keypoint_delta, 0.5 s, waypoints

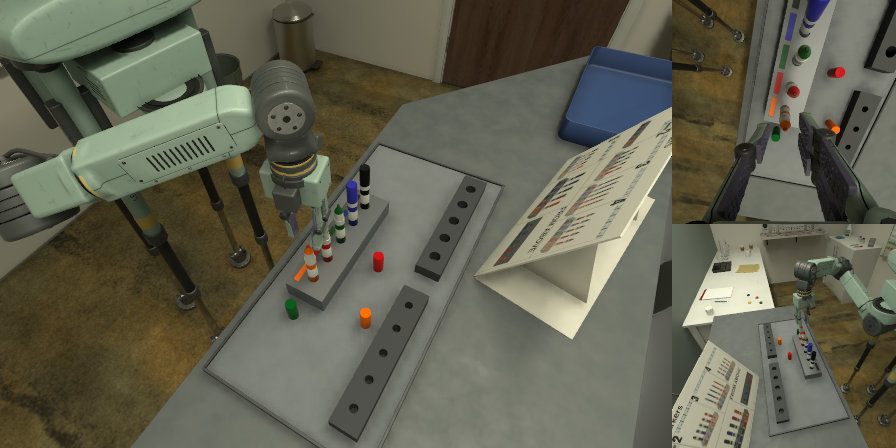R -76 526 408, 0 100 1, 95 0 -30, 34. Base. Camera 707, -4 78 62, 100 5 0

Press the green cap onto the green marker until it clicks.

R468538451511500517491499481 B500500500
